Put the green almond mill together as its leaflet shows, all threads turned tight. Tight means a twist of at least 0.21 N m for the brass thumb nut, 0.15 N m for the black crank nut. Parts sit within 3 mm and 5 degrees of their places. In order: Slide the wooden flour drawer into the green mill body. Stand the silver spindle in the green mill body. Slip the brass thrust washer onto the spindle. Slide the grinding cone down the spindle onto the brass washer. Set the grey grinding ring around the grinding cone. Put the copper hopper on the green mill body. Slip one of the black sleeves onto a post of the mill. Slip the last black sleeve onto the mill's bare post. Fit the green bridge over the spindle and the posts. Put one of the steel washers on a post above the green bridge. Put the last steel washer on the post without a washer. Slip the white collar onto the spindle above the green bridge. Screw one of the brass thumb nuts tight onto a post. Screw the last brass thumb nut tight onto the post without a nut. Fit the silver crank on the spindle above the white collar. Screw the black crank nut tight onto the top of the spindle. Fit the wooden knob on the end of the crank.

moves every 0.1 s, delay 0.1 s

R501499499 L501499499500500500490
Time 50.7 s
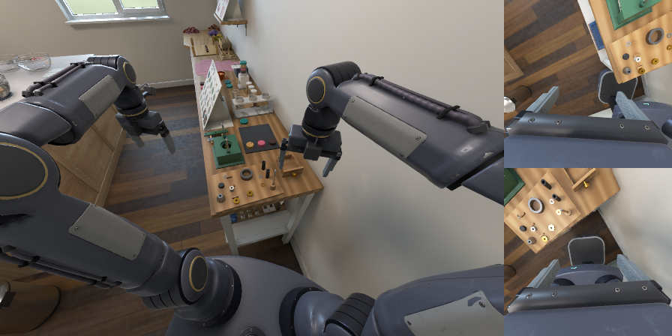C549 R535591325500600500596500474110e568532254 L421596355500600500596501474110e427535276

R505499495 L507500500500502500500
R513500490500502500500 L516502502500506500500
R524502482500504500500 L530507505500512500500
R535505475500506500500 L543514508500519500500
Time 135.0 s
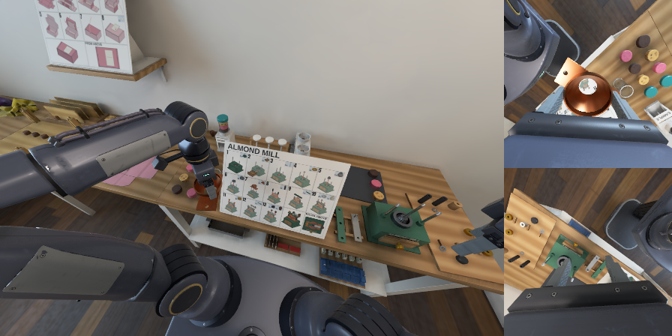C549 R616596276500600500409500458065e591548203 L466609326500600501456499590087e418538265

hold
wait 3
L500500501
hold
hold
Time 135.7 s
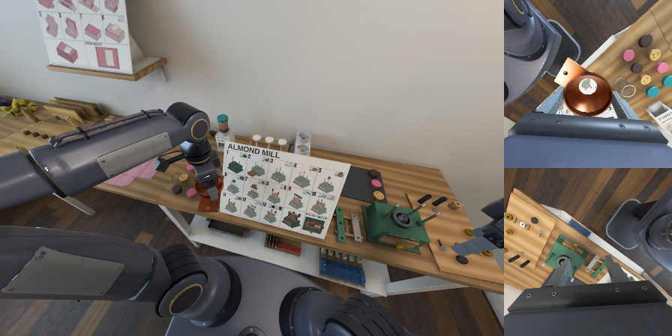C549 R616596276500600500409500458065e591548203 L467609325500600501456499590087e419538265

hold
hold
B500495500
B500488500
B500478500
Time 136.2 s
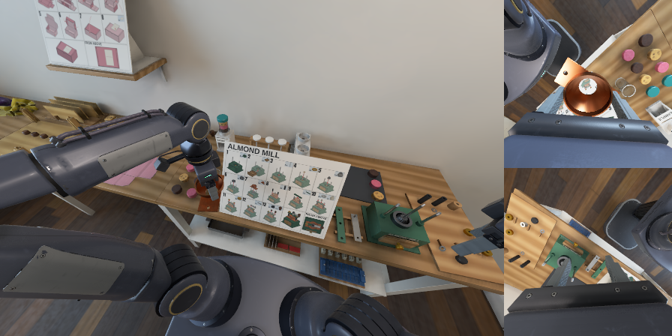C549 R617596276500600500409500458065e591548202 L467609325500600501456499590087e419537265

B500469499
B501460499
B501452499
B501446500
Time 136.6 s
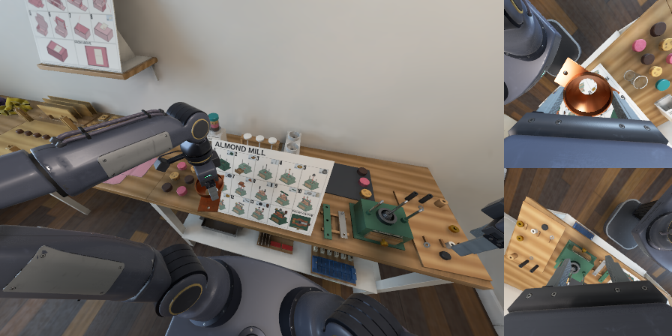C549 R616596276500600500409500458065e589548203 L467609325500600501456499590087e417537265

B500440499
R501500499 B500435499
B501430499
B501429499
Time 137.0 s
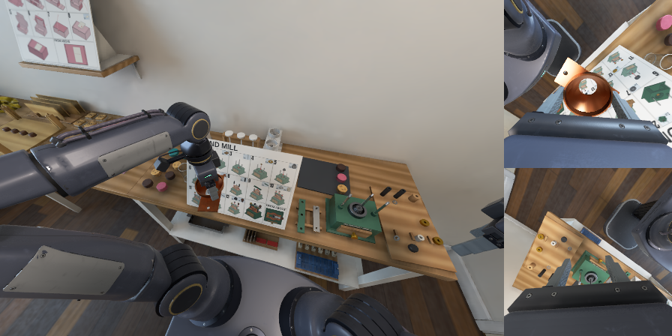C549 R616596276500600500409500458065e587548204 L467609325500600501456499590087e416538266

B501427499
B501428499
B501429499
B500432499
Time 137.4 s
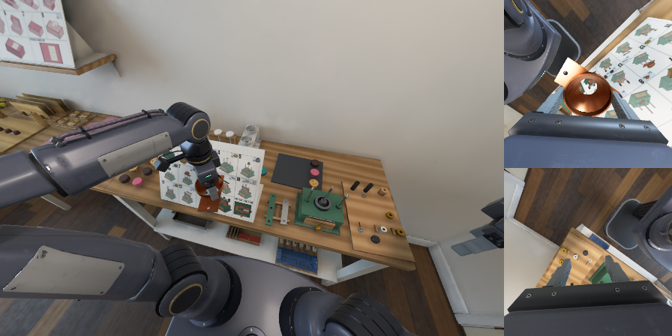C549 R616596276500600500409500458065e587548204 L467609325500600501456499590087e415537266

B500434499
B501439499
B501443499
B501451500
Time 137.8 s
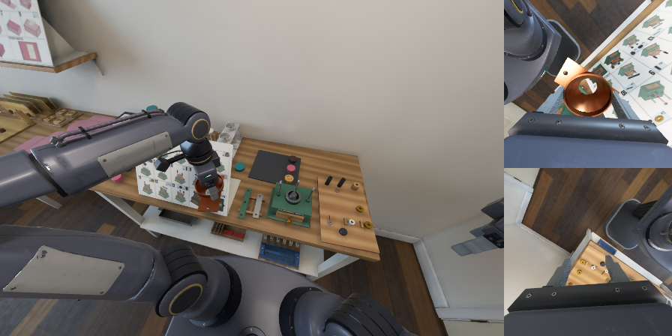C549 R616596276500600500409500458065e587548204 L466609325500600501456499590087e415538266

B500457500
B500466500
B500475499
B500485499
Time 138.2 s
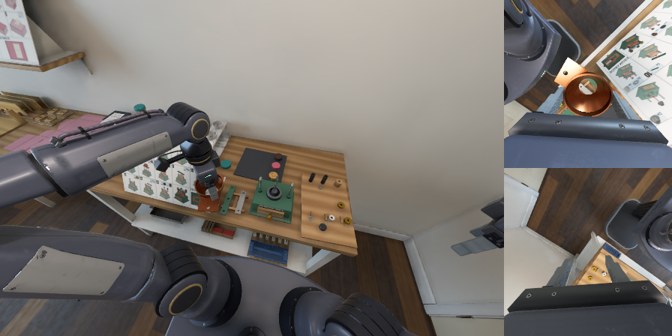C549 R616597276500600500409500458065e589548203 L466609325500600501456499590087e417538265

B500493500
hold
hold
hold
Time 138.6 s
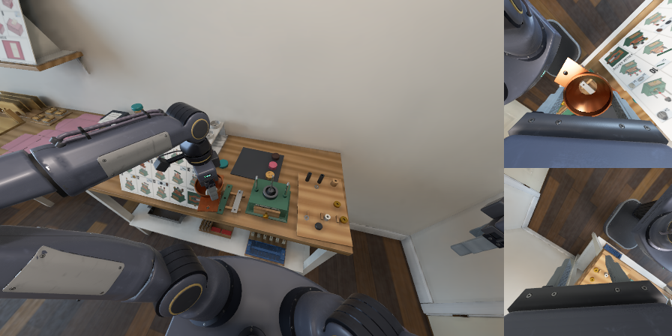C549 R616596276500600500409500458065e591548203 L466609325500600501456499590087e419538265

hold
L506495501500504500500
L514492504500510500500
L525489508500520500500
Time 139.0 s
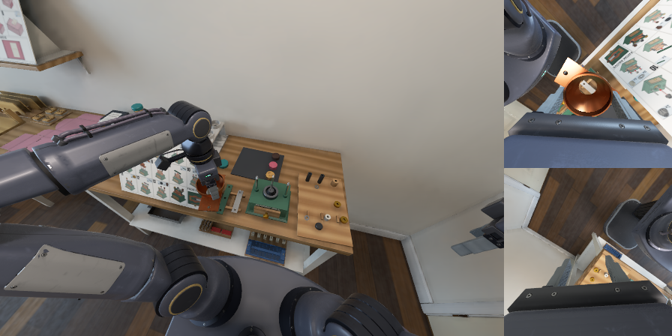C549 R616596276500600500409500458065e591548203 L468608326500600501459499591087e419537265

L532489510500529500500
L536489511500535500500
L537489511500538499500
L535489511500540499500
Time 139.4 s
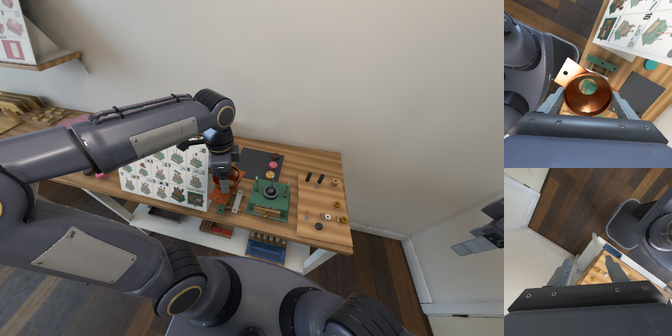C549 R616596276500600500409500458065e591548203 L480605329500600500494500600087e427535273

L534489510500541500500
L532489509501540500500
L533489510500540500500
L534489510500539499500
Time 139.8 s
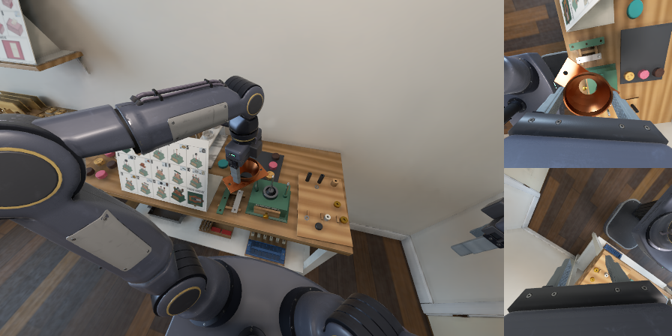C549 R616596276500600500409500458065e590548203 L496600334500600501556500583087e437533281

L535490510500539499500
L533491510500534500500
L530495509500529500500
L524505507500521500500
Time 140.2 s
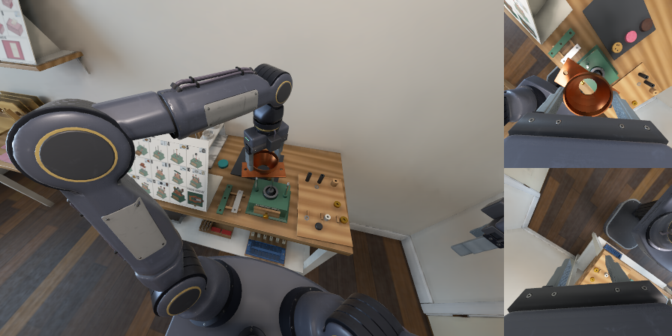C549 R616596276500600500409500458065e590548203 L511596338500600500590500544087e448533289

L517515505500515499500
L510525503500508499500
L504531501501504500500
L500527500
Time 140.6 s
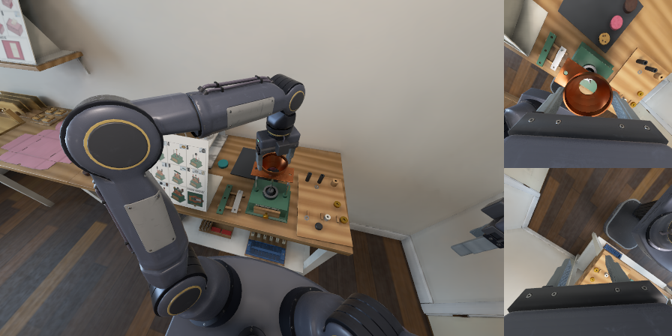C549 R616596276500600500409500458065e590548202 L518604340500600500597500526087e454535295

L499519499
L499509499
hold
hold
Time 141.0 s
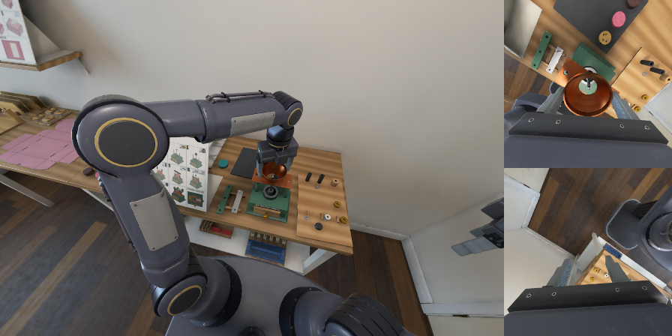C549 R616596276500600500409500458065e590548202 L518611340500600501597500525087e456535296

hold
hold
L498498499
hold
L498498499
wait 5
L499502499499500499500
L500506499
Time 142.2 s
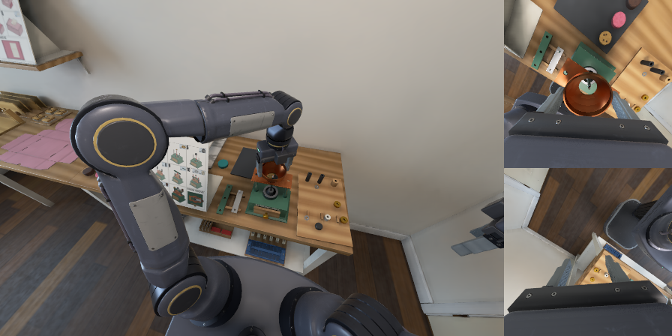C549 R616596276500600500409500458065e590548203 L518611340500600501597500525087e456535296

L500508499
L500506499
L499503499
hold
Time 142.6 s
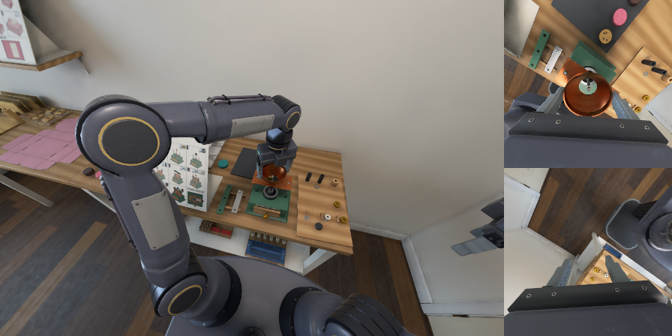C549 R616596276500600500409500458065e590548202 L518614340501600500597499525087e456535297

hold
hold
L499507499
L499515499
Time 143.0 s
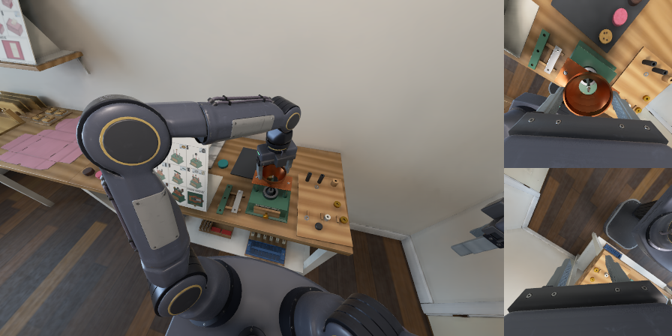C549 R616596276500600500409500458065e590548202 L518615340501600500597500525087e456535297

L498521499
L498524499
L499526499
L499526499
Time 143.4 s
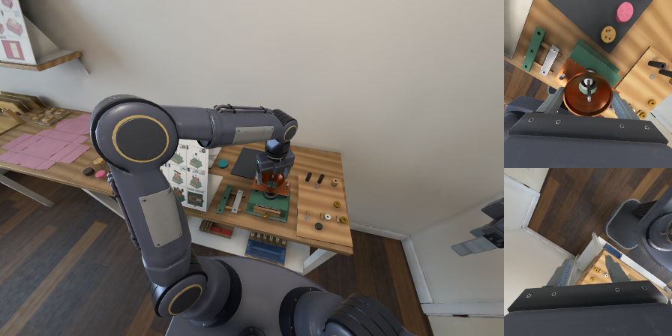C549 R616596276500600500409500458065e590548203 L518625340501600500597499525087e458536299

L499521499
L499514499
L499506499
hold
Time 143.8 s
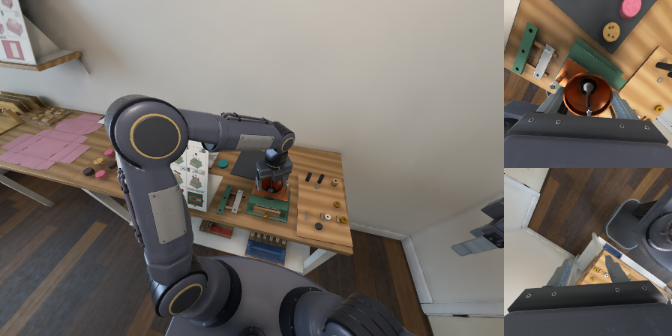C549 R616596276500600500409500458065e590548202 L518632340501600500597499525087e460538301

hold
L499500499500501500513
hold
hold
hold
